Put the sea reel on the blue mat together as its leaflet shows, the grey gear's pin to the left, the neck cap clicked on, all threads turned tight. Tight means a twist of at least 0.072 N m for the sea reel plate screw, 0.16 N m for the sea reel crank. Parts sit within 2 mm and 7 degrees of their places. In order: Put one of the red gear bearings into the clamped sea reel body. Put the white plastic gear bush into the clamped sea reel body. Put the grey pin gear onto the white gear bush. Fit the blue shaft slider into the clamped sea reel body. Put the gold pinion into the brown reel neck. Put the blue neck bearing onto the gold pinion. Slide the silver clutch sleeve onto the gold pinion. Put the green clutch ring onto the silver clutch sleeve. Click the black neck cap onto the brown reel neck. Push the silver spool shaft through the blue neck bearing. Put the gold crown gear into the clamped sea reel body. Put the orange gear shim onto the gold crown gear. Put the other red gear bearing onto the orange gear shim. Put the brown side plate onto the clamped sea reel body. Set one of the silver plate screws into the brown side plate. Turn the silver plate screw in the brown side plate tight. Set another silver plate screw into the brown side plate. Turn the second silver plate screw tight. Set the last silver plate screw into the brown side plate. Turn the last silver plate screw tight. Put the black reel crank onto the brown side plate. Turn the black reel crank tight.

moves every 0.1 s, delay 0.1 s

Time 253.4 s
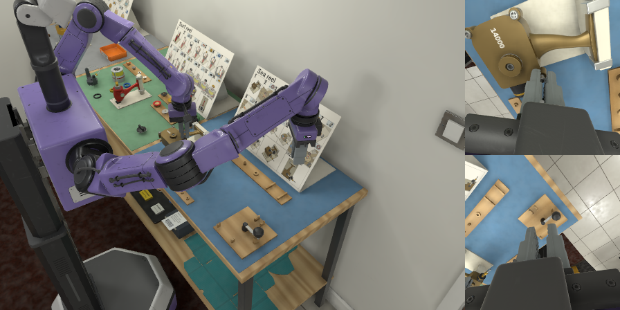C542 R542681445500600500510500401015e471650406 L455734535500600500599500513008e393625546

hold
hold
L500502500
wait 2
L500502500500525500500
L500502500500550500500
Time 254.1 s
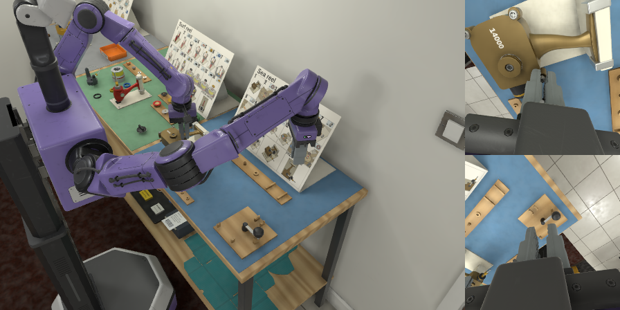C542 R542681445500600500510500401015e471650406 L455735535500600500599500513007e393626546

L500502500499568500500e500509539
L500502500499571500500
L500502500499572501500
L500502500500572500500e501518541
L500502500500572500500
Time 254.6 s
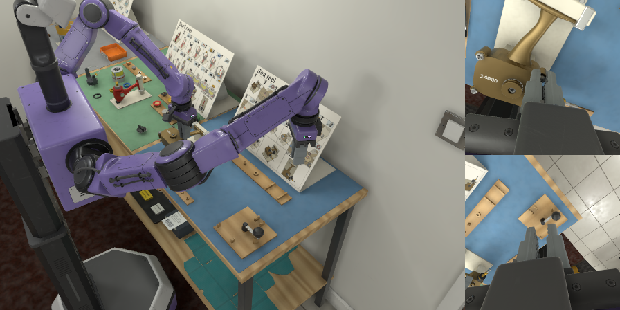C542 R542681445500600500510500401015e471650406 L456735535500600500570500428007e393630560

L500502500499572500500
L500502500499572501500e501525535
L500502500500572501500
L499502500500571500500e501528530
L499502500500571500500
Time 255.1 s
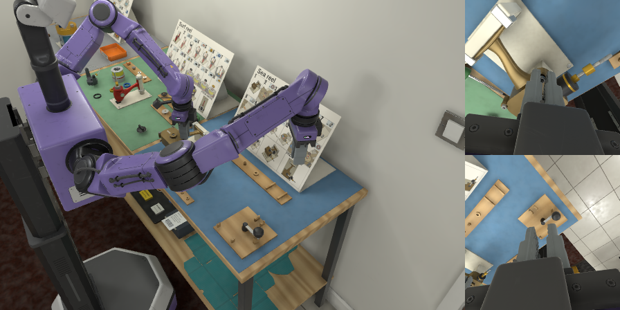C542 R542681445500600500510500401015e471650406 L456735535500600500465500406007e395640576

L499502500499571500500
L499502500500572500500e501528522
L499502500500572500500
L499502500500572500500e501529518
L499502500500572500500
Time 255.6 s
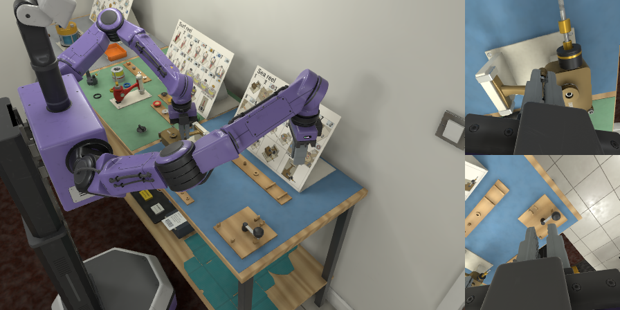C542 R542681445500600500510500401015e471649406 L455735535500600500400500490007e395652586

L499502500500572500500e501528513
L500502500500572500500
L500502500500572501500e501527510
L500502500499571501500
L500502501500571500500e500527508
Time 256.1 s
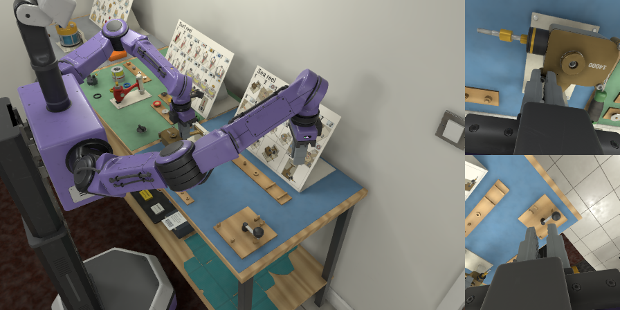C542 R542681445500600500510500401015e471649406 L455735535500600501448500586007e396665592

L500502501499572500500
L500502501500568500500e500525505
L500502501500547500500
L500502500500523500500
hold
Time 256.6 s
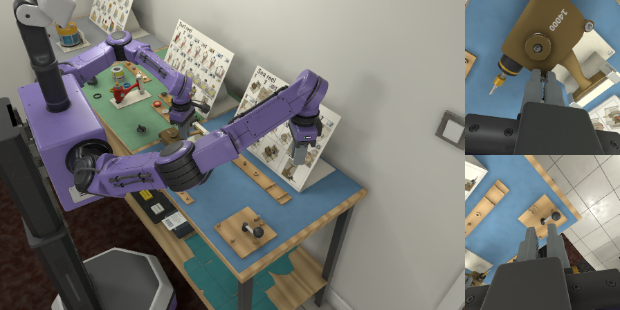C542 R542681445500600500510500401015e471650406 L455735535500600500550500587007e396676594

hold
hold
L500502500500500500510
L500502500500500500508
hold
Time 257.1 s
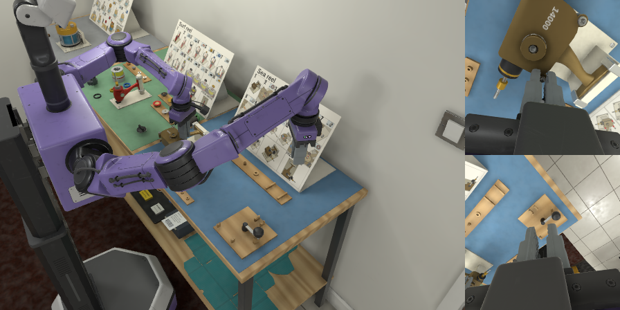C542 R542681445500600500510500401015e471650406 L455735535500600500552500585017e396677594

hold
L499501500500486500500
L500501500500462500500
L500501500500441500500e499478497
L500500500500431500500
